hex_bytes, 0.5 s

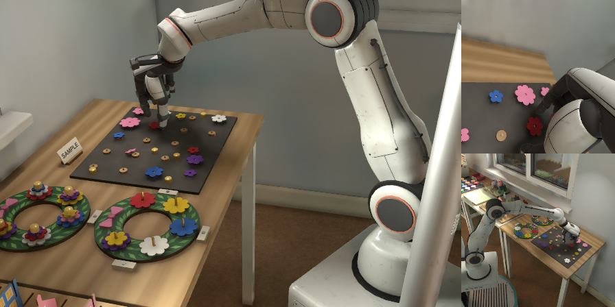R -212 623 1235, 0 100 -1, -57 1 82, 39, tips 21 25 177, 21 108 178, 9 62 105, -14 57 94, -31 55 84. Base. Camera 683, -1 52 86, 100 2 0

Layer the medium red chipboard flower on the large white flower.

75D8D0860805801814B7A800800800800800800800800800800800800800800800800800800
